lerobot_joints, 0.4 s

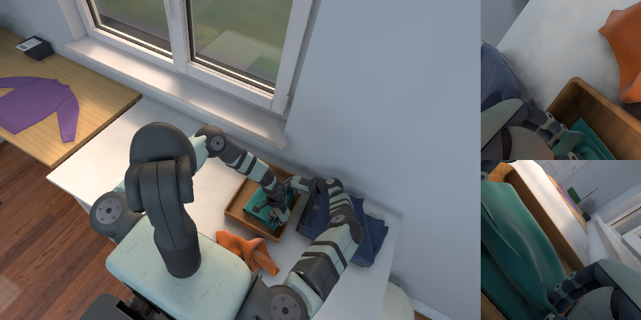R joints 84 18 37 44 -24 -50 -91, 595 -97 40, 6 24 -97, 1 97 24, 12, tips 13 27 104, 17 51 105, 3 51 105, -11 51 102. L joints 104 -11 41 80 17 -17 -77, 439 -93 39, 0 26 -97, 0 97 26, 10, tips 13 -28 105, 17 -50 105, 3 -50 106, -10 -51 102. Torso joints 747. Base. Camera -53 -147 1028, 55 25 -80, 49 -87 7
{"right_j1.pos": 83.7, "right_j2.pos": 18.0, "right_j3.pos": 36.5, "right_j4.pos": 44.4, "right_j5.pos": -23.8, "right_j6.pos": -50.3, "right_j7.pos": -91.3, "right_grip.pos": 14, "right_thumb_x.pos": 13.0, "right_thumb_y.pos": 27.0, "right_thumb_z.pos": 104.1, "right_index_x.pos": 17.3, "right_index_y.pos": 51.4, "right_index_z.pos": 105.1, "right_middle_x.pos": 3.5, "right_middle_y.pos": 51.3, "right_middle_z.pos": 105.0, "right_ring_x.pos": -10.8, "right_ring_y.pos": 51.2, "right_ring_z.pos": 102.0, "left_j1.pos": 103.8, "left_j2.pos": -11.4, "left_j3.pos": 41.0, "left_j4.pos": 80.4, "left_j5.pos": 17.2, "left_j6.pos": -17.3, "left_j7.pos": -77.3, "left_grip.pos": 12, "left_thumb_x.pos": 13.2, "left_thumb_y.pos": -27.7, "left_thumb_z.pos": 104.9, "left_index_x.pos": 17.3, "left_index_y.pos": -50.3, "left_index_z.pos": 105.4, "left_middle_x.pos": 3.3, "left_middle_y.pos": -50.4, "left_middle_z.pos": 105.5, "left_ring_x.pos": -10.5, "left_ring_y.pos": -50.5, "left_ring_z.pos": 101.9, "t1.pos": 746.8, "forward.pos": 0.0, "left.pos": 0.0, "turn_left.pos": 0.0}

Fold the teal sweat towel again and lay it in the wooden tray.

{"right_j1.pos": 91.0, "right_j2.pos": 16.0, "right_j3.pos": 29.5, "right_j4.pos": 51.1, "right_j5.pos": -20.1, "right_j6.pos": -45.7, "right_j7.pos": -90.4, "right_grip.pos": 28, "right_thumb_x.pos": 12.6, "right_thumb_y.pos": 23.0, "right_thumb_z.pos": 104.2, "right_index_x.pos": 17.9, "right_index_y.pos": 55.3, "right_index_z.pos": 104.7, "right_middle_x.pos": 3.0, "right_middle_y.pos": 55.7, "right_middle_z.pos": 105.0, "right_ring_x.pos": -10.8, "right_ring_y.pos": 56.9, "right_ring_z.pos": 102.0, "left_j1.pos": 103.0, "left_j2.pos": -5.9, "left_j3.pos": 42.5, "left_j4.pos": 84.2, "left_j5.pos": 11.7, "left_j6.pos": -13.6, "left_j7.pos": -79.9, "left_grip.pos": 23, "left_thumb_x.pos": 11.8, "left_thumb_y.pos": -23.7, "left_thumb_z.pos": 104.6, "left_index_x.pos": 17.9, "left_index_y.pos": -54.2, "left_index_z.pos": 105.0, "left_middle_x.pos": 3.6, "left_middle_y.pos": -54.3, "left_middle_z.pos": 105.3, "left_ring_x.pos": -10.5, "left_ring_y.pos": -55.0, "left_ring_z.pos": 102.2, "t1.pos": 746.6, "forward.pos": 0.0, "left.pos": 0.0, "turn_left.pos": 0.0}
